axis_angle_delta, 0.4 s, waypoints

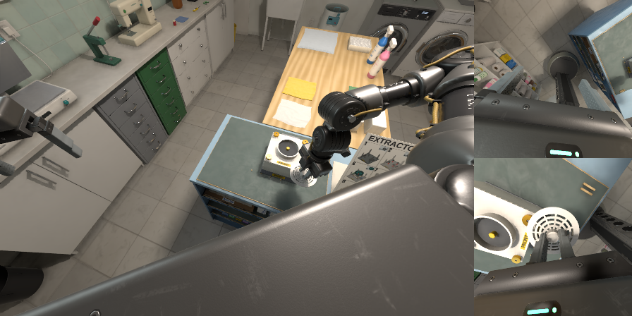R 303 -364 163, 0 0 -100, -100 5 0, 22. L 410 280 452, 0 0 -100, 0 -100 0, 110. Base. Head -20 58. Camera 115 -23 738, 50 -18 -85, -34 -94 0

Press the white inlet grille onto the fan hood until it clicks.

right position: 8.8 -1.4 0.7; rotation: -0.80 -0.30 0.51 0.1; gripper: 0.0
left position: 0.0 0.0 0.0
base: 0.0 0.0 0.0
head: 0.1 0.0
